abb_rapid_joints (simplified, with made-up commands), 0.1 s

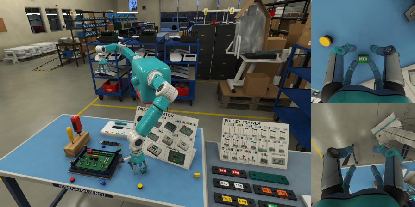R joints 94 92 -75 118 -67 94 129, 362 -361 323, -2 0 -100, -13 99 0, 61, tips 0 -37 123, 37 0 123, 0 37 123, -37 0 123. L joints 38 101 -84 85 -68 46 -49, 278 669 30, 0 0 -100, 83 -56 0, 46, tips 0 30 123, 29 0 123, 0 -29 124, -29 0 123. Torso joints 557. Base. Camera 383 1369 800, -26 -85 -45, -95 31 -2
T_ROB_R: MoveAbsJ [94.3,92.1,-75.3,118.2,-67.2,93.9,129.4], v10, fine, tool0;
T_ROB_R: g_MoveTo 60.7;
T_ROB_R: Set_thumb [0.0,-37.2,122.8];
T_ROB_R: Set_index [37.5,0.0,123.1];
T_ROB_R: Set_middle [0.0,36.9,123.4];
T_ROB_R: Set_ring [-36.9,0.0,123.2];
T_ROB_L: MoveAbsJ [38.3,100.7,-83.9,85.2,-68.0,46.0,-48.9], v10, fine, tool0;
T_ROB_L: g_MoveTo 45.6;
T_ROB_L: Set_thumb [0.0,30.0,123.2];
T_ROB_L: Set_index [28.9,0.0,123.5];
T_ROB_L: Set_middle [0.0,-29.0,123.6];
T_ROB_L: Set_ring [-28.7,0.0,123.4];
Set_torso [557.1];
Set_base [0.0,0.0,0.0];

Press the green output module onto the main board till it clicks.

T_ROB_R: g_MoveTo 60.6;
T_ROB_R: Set_thumb [0.0,-37.4,122.8];
T_ROB_R: Set_index [37.6,0.0,123.8];
T_ROB_R: Set_middle [0.0,36.6,123.4];
T_ROB_R: Set_ring [-37.9,0.0,123.1];
T_ROB_L: MoveAbsJ [37.9,100.5,-84.0,85.2,-68.1,45.5,-48.9], v20, fine, tool0;
T_ROB_L: g_MoveTo 61.6;
T_ROB_L: Set_thumb [0.0,37.7,123.0];
T_ROB_L: Set_index [38.3,0.0,123.4];
T_ROB_L: Set_middle [0.0,-37.5,123.5];
T_ROB_L: Set_ring [-38.1,0.0,123.3];
Set_base [-0.1,0.0,0.0];
